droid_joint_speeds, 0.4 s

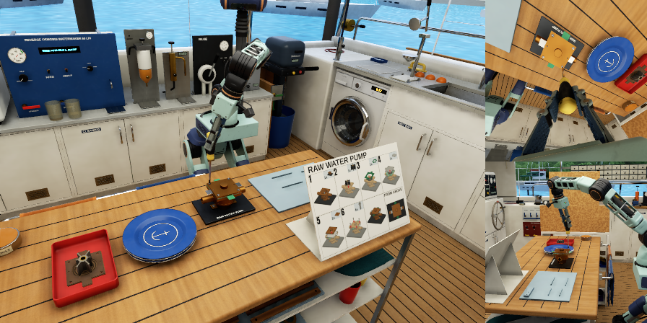R joints -8 44 -59 62 17 92 94, 511 -275 267, -23 -25 -94, 71 -71 2, 32. Torso joints 237. Base. Camera 1389 -648 745, -75 43 -50, 47 88 5

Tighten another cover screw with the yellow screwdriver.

[-0.31, -0.42, 0.06, 0.57, -0.29, -0.62, -1.03, 1.00, 0.001, 0.000, 0.000, 0.000]
